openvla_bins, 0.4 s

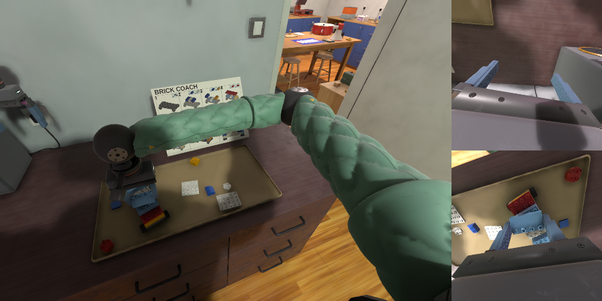R -249 140 564, -1 74 67, -94 22 -26, 62. L -653 -81 604, 0 75 66, -98 13 -16, 110. Camera 606, 1 -75 -66

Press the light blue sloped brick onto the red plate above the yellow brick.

140 147 125 129 88 91 122 128 128 128 128 128 128 255
